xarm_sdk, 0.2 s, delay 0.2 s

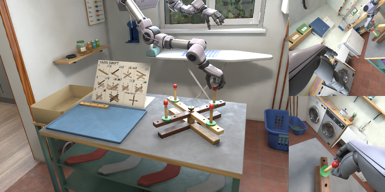R 641 -202 195, 1 3 -100, 87 48 2, 27, tips 15 26 124, 22 68 125, 5 68 125, -12 41 61, -27 38 55. L 419 318 436, 42 2 -91, -80 47 -36, 96, tips 15 12 123, 26 -105 124, 5 -106 125, -16 -106 122, -40 -102 103. Base. Camera 1068 -1347 691, -57 71 -41, 80 60 -7
right.set_servo_cartesian([640.7, -202.5, 195.0, 178.7, -1.2, 119.0])
right.set_gripper_position(235)
right.move_thumb(15.1, 26.1, 124.2)
right.move_index(22.3, 67.7, 125.3)
right.move_middle(5.0, 67.7, 125.0)
right.move_ring(-11.5, 41.5, 60.9)
right.move_little(-27.2, 38.0, 55.4)
left.set_servo_cartesian([418.7, 317.5, 436.1, -158.2, 12.6, -115.6])
left.set_gripper_position(850)
left.move_thumb(15.0, 12.0, 123.1)
left.move_index(25.9, -105.4, 124.4)
left.move_middle(5.0, -106.2, 125.3)
left.move_ring(-16.1, -106.3, 121.7)
left.move_little(-39.7, -102.0, 103.2)
base.move(0.0, 0.0, 0.0)

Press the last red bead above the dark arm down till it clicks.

right.set_servo_cartesian([640.0, -201.6, 218.9, 175.5, 1.6, 119.0])
right.set_gripper_position(238)
right.move_thumb(15.2, 25.8, 124.2)
right.move_index(22.1, 67.8, 125.2)
right.move_middle(5.0, 67.5, 125.0)
right.move_ring(-11.5, 40.2, 65.8)
right.move_little(-27.1, 37.6, 59.2)
left.set_servo_cartesian([418.6, 317.5, 436.1, -158.2, 12.6, -115.6])
base.move(0.1, 0.0, 0.0)
